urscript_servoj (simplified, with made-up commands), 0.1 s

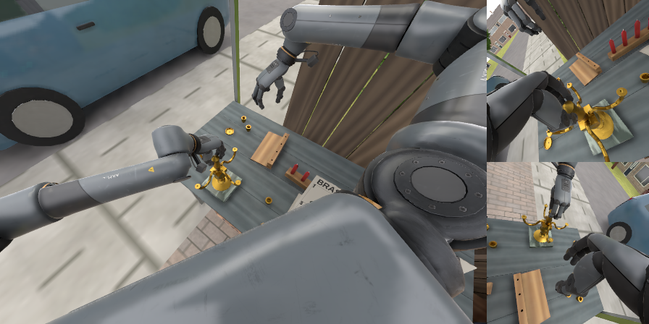R joints 81 87 -84 99 129 -66 -60, 539 -313 346, -7 -13 -99, 17 98 -14, 46, tips 17 15 124, 26 78 125, 6 78 125, -13 40 67. L joints 58 48 -79 124 42 -52 38, 446 -54 240, 0 1 -100, -51 86 1, 23, tips 18 -28 123, 25 -67 125, 6 -67 124, -13 -40 59. Torso joints 752. Base. Head -23 59. Camera 113 -26 751, 47 -20 -86, -39 -92 0
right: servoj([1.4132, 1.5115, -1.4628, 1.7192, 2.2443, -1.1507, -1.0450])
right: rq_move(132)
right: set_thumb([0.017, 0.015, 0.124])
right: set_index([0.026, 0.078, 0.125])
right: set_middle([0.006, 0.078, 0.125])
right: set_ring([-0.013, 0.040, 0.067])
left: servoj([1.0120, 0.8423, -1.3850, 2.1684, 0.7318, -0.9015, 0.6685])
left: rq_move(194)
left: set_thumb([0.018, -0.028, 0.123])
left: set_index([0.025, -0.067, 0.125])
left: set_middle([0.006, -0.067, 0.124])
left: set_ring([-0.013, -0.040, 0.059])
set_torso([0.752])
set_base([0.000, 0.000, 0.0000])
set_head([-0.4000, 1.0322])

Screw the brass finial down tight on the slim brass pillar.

right: servoj([1.4139, 1.5116, -1.4627, 1.7199, 2.2438, -1.1511, -1.0439])
right: set_thumb([0.017, 0.016, 0.124])
right: set_index([0.027, 0.078, 0.125])
left: servoj([1.1629, 0.8757, -1.4348, 2.0951, 1.2045, -0.7215, 0.0910])
left: rq_move(233)
left: set_thumb([0.017, -0.035, 0.121])
left: set_index([0.025, -0.062, 0.123])
left: set_middle([0.006, -0.062, 0.122])
left: set_ring([-0.013, -0.041, 0.058])
set_base([0.000, 0.000, 0.0004])
